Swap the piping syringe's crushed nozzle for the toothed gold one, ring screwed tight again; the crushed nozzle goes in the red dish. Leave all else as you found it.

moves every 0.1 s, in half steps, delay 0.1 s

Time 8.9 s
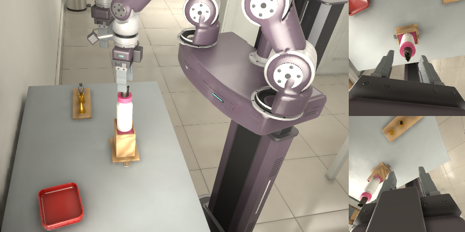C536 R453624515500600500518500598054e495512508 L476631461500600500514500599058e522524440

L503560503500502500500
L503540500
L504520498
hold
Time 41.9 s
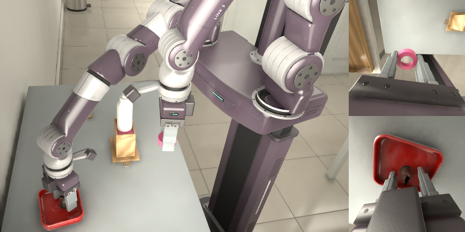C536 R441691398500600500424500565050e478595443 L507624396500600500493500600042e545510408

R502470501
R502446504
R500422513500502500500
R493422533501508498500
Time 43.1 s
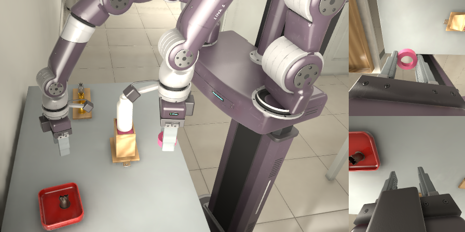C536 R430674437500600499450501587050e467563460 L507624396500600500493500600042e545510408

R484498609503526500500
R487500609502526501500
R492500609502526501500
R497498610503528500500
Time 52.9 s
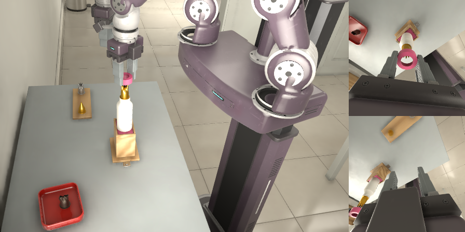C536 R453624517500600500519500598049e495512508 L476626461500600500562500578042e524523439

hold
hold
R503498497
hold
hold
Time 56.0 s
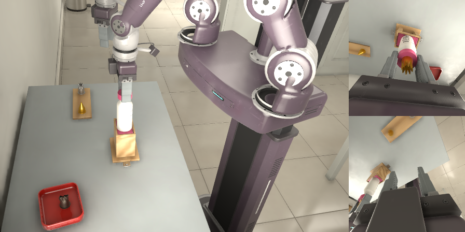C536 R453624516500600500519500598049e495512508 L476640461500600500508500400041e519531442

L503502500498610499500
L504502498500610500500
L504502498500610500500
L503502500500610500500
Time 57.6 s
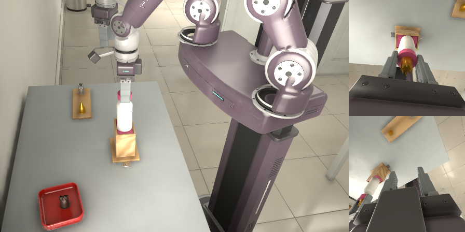C536 R453624516500600500519500598049e495512508 L476641461500600500496500600041e519532442

hold
hold
hold
L503500500500502500513
hold
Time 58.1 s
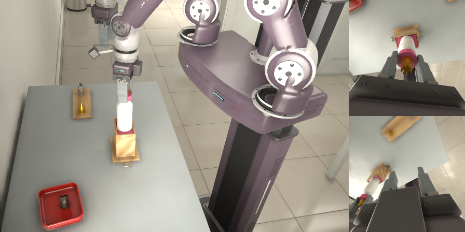C536 R453624516500600500519500598049e495512508 L476641461500600500514500599041e519532442

L503500500
hold
L504498498500474500500
L501498498500432500500
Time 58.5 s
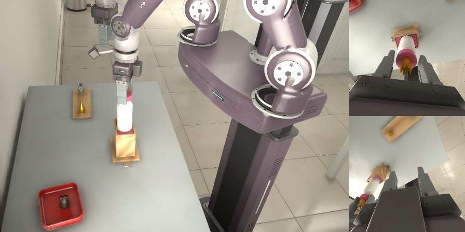C536 R453624516500600500519500598049e495512508 L476641461500600500515500599054e519532442

L501498498500402500500
L503498500500392500500
L503498500499390502500
L503498500499392502500
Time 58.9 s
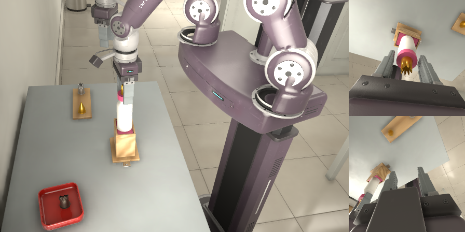C536 R453624516500600500519500598049e495512508 L476641461501600500452500588055e518532442

L503498500500392503500
L501498498500392503500
L501498498500392500500
L503498500500392500500
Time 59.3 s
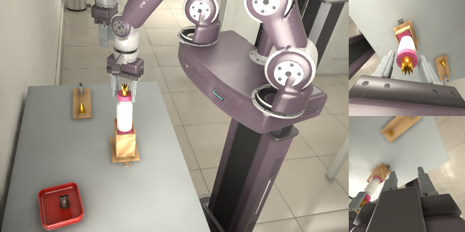C536 R453624516500600500519500598049e495512508 L476641461500600500401500515055e519532442

L504500498500392500500
L504500498502390501500
L503498500500390503500
L503498500499392502500
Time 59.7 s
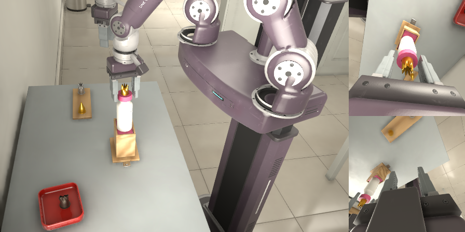C536 R453624516500600500519500598049e495512508 L476641461500600500422500437055e519532442

L503498500500392500500
L503498500502392501500
L503498497502392501500
L503498497500392500500
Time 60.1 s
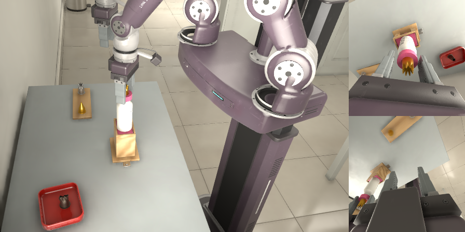C536 R453624516500600500519500598049e495512508 L476641461500600500483500402055e519532442

L503498500500390500500
L503498500499390502500
L503498500500392503500
L503498500502392501500
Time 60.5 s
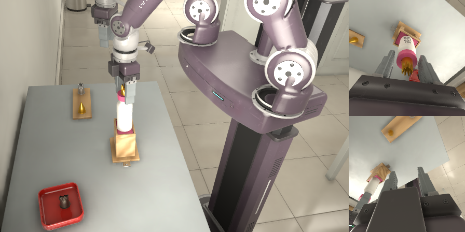C536 R453624516500600500519500598049e495512508 L476641461500600499569499427055e519532442

L503498500502416501500
L501498498500460500500
hold
hold
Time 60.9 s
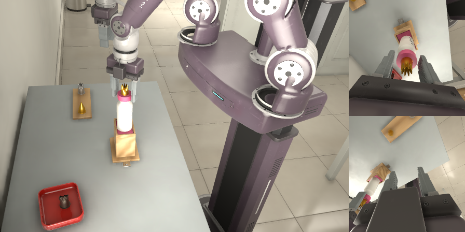C536 R453624516500600500519500598049e495512508 L476641461500600500595500468054e519532442

hold
L504498498500500500460
L504498498500500500460
L503500500499500502460
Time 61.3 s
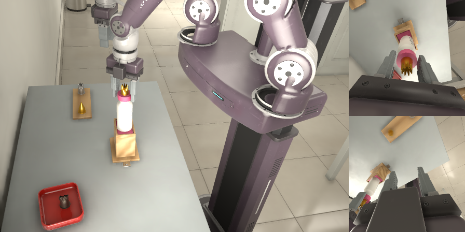C536 R453624516500600500519500598049e495512508 L476641461501600500595499468043e519532442

L503500500499500502490
L503500500500526500490
L503500500500570500490
L504500498500598500500
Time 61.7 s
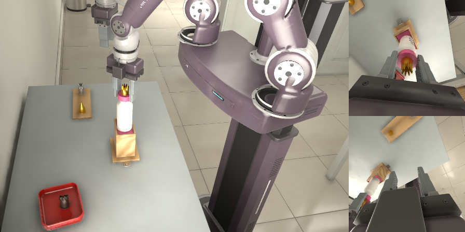C536 R453624516500600500519500598049e495512508 L476641461500600500589500454043e519532442

L504500498501606498500
L504500498501608498500
L504500498501610498500
L504500498500608497500
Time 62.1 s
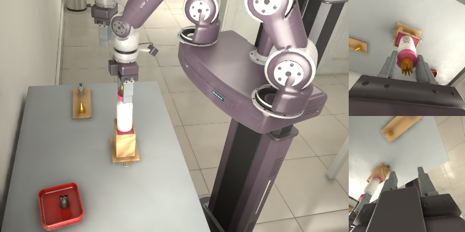C536 R453624516500600500519500598049e495512508 L476641461500600500528500404043e519532442

L504500498498608499500
L504500498500608500500
L503500497500610497500
L503500497500610497500
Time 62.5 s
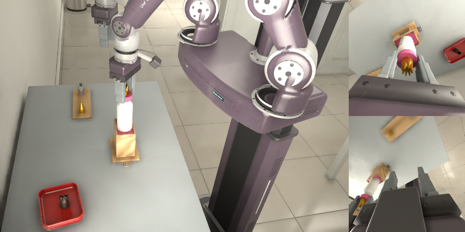C536 R453624516500600500519500598049e495512508 L476641461499600500449500414043e519532442

L503500497500608500500
L504500498500608500500
L501500498498608499500
L501500498498610499500
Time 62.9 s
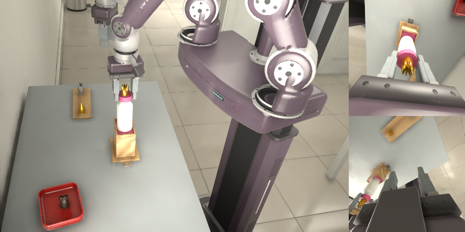C536 R453624516500600500519500598049e495512508 L476641460500600500401500489043e519532441

L501500498498610499500
L501500498498608499500
L503500500498608499500
L503500500498608499500
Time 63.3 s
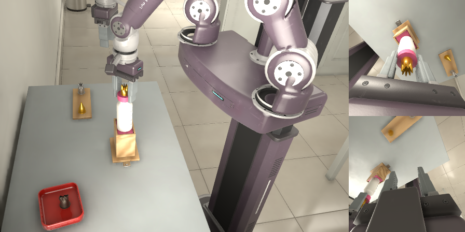C536 R453624516500600500519500598049e495512508 L476641461500600500424500565043e519532441

L504500498498610499500
L503500497498610499500
L503500497498608499500
L501500498498584499500
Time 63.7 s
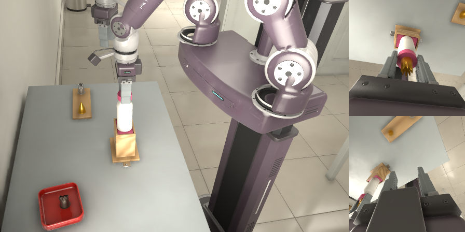C536 R453624516500600500519500598049e495512508 L476641461500600501487499599043e519532441

L501500498497540500500
L503500497497510500500
hold
hold
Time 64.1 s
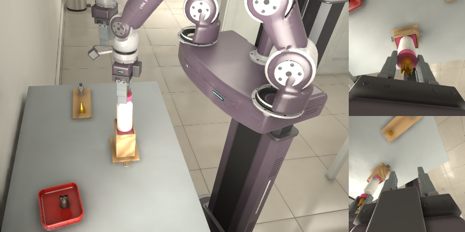C536 R453624516500600500519500598049e495512508 L476641461500600501515499599043e518532441

L503500497497500500512
hold
hold
hold
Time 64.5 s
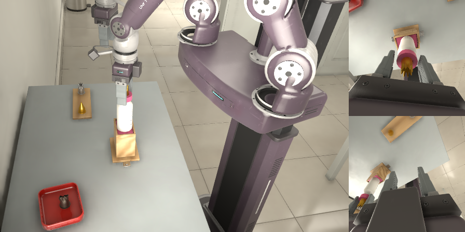C536 R453624516500600500519500598049e495512508 L476642460500600500515500599055e518532442

L503498500500476500500
L503498500500432500500
L503498500500400503500
L504498498500392503500
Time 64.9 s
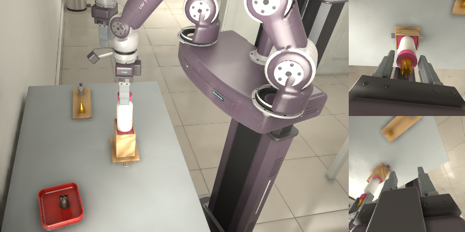C536 R453624516500600500519500598049e495512508 L476642461500600500481500598055e518532442

L504498498500392500500
L503498500500392500500
L503498500499390502500
L503498500499390502500
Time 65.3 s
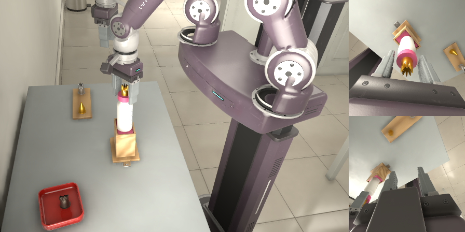C536 R453624516500600500519500598049e495512508 L476641461500600500410500544055e519532442

L503498500502392501500
L503500500502392501500
L503500497500392500500
L501498498500392500500
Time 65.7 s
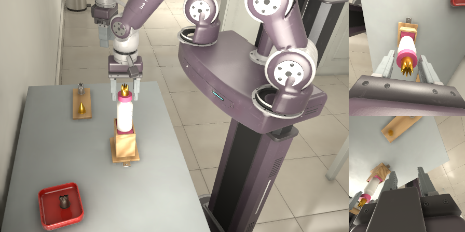C536 R453624516500600500519500598049e495512508 L476642461500600500403500474055e519532442

L503498500499392502500
L503498500499390502500
L503498500502390501500
L503498500502392501500
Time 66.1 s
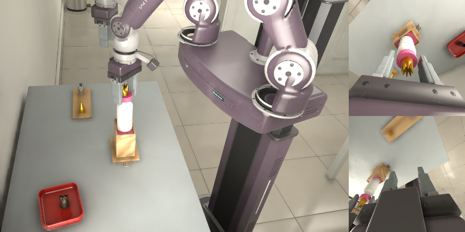C536 R453624516500600500519500598049e495512508 L476642461500600500454500411055e519532442

L504498498500392500500
L503498500500392500500
L501498498500392503500
L501498498500392503500
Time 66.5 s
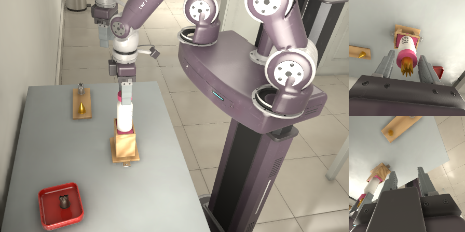C536 R453624516500600500519500598049e495512508 L476642461500600500543500410055e519532442

L504498498500390500500
L504500498500390500500
L503500500499416502500
L503498500502460501500
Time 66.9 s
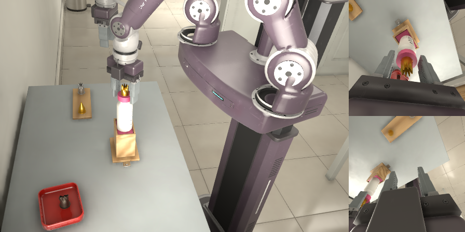C536 R453624516500600500519500598049e495512508 L476642460500600500591500459055e519533442

L503498500502490501500
hold
hold
L501498498500502500460
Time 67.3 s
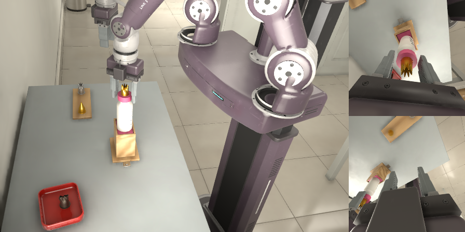C536 R453624516500600500519500598049e495512508 L476642461500600500595500468055e519532442

L501498498500500500460
L503498500500500500460
L503498500500500500490
L503498500500526500490
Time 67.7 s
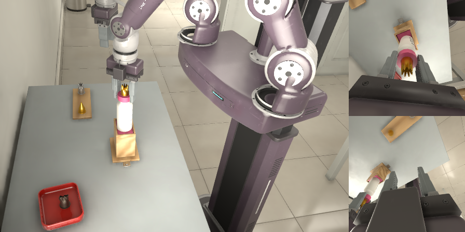C536 R453624516500600500519500598049e495512508 L476642461500600500595500468043e519532442

L504498498500568500490
L504498498500598500500
L504498498498608499500
L504498498498608499500
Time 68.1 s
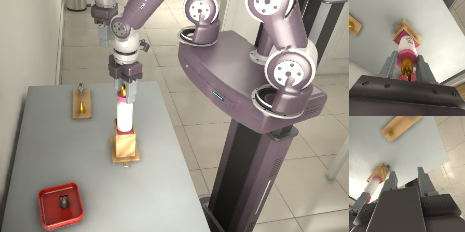C536 R453624516500600500519500598049e495512508 L476642461500600500565500424043e519532441

L504498498500608497500
L504500498500610497500
L504500498498610499500
L504498498498608499500
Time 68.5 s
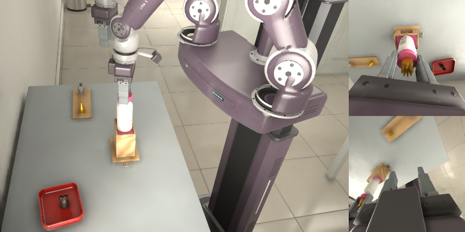C536 R453624516500600500519500598049e496512508 L476642461500600500487500401043e519532441

L504498498498608499500
L503500497498608499500
L503500497498608499500
L503498497498610499500
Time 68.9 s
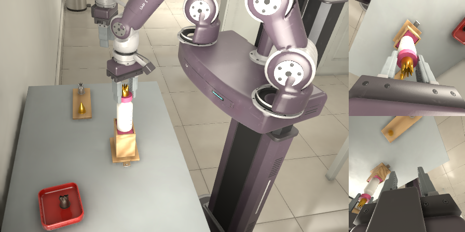C536 R453624516500600500519500598049e495512508 L476642461500600500419500441043e519532441

L503500497500610500500
L503500497500608500500
L503500500500608500500
L503500500498608499500
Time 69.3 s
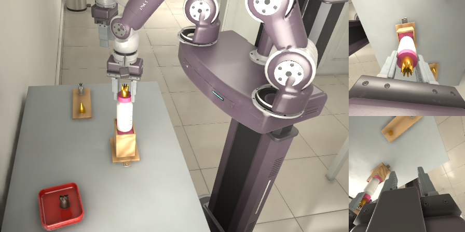C536 R453624516500600500519500598049e495512508 L476642460500600501402500520043e519533441

L501500498498608499500
L503500497500608500500
L504500498500610500500
L504500498498610499500
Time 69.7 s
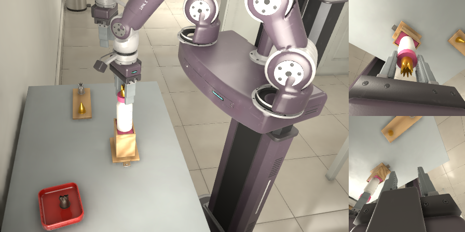C536 R453624516500600500519500598049e495512508 L476642461500600500457499590043e519533441

L501500498498608499500
L501500498498584499500
L503500497498540499500
hold
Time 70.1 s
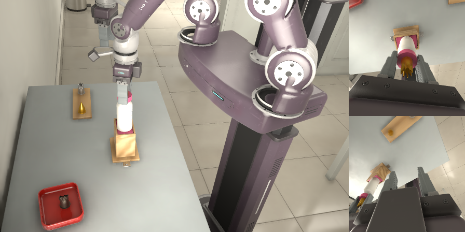C536 R453624516500600500519500598049e495512508 L476642461500600501514499599043e518533441

hold
L504500498497500500512
hold
hold
